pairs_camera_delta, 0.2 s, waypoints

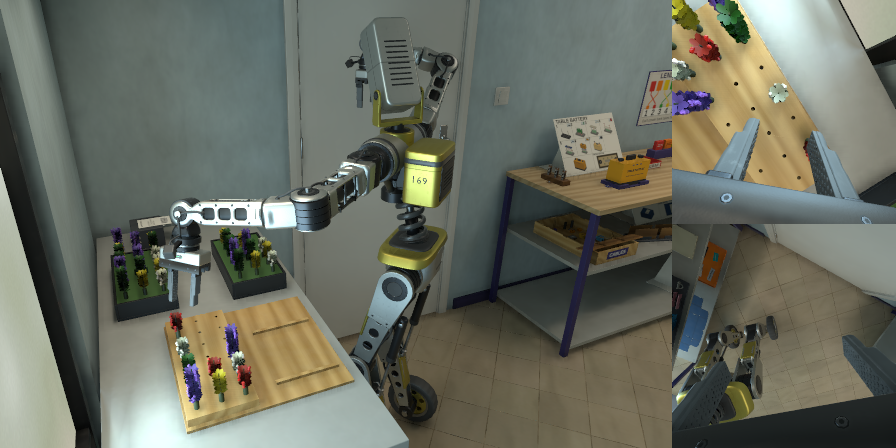R 115 -462 1902, 0 91 41, 45 -37 81, 110. L -362 176 1195, -9 98 18, -93 -15 33, 48. Base. Camera 839, 0 -91 -41

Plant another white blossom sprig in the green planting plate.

R: position x=+0 y=+0 z=+0 | L: position x=+1 y=+28 z=-12 rotation rx=-0.2 ry=-0.1 rz=+0.0 | base forward=+0 left=+0 turn_left=+0.0
